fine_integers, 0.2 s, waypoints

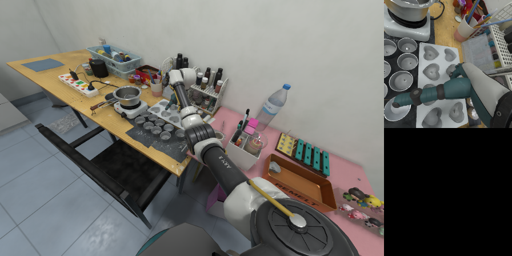R 676 -401 61, -26 11 -96, 95 -17 -28, 96, tips 95 -23 82, 20 42 63, 4 136 116, -13 115 119, -21 37 55. Base. Head -38 36. Camera 169 -58 543, 49 -49 -72, -60 -79 13
67605,-40149,6120,-22158,-18387,1855,9600,9520,-2322,8215,2040,4176,6349,368,13599,11630,-1322,11514,11901,-2099,3724,5490,0,0,0,-6612,6283

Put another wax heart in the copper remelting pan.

67632,-40159,5782,-22152,-18407,1852,9557,9516,-2257,8269,2043,4128,6385,374,13602,11626,-1316,11576,11919,-2053,3697,5522,3,3,1,-6605,6282
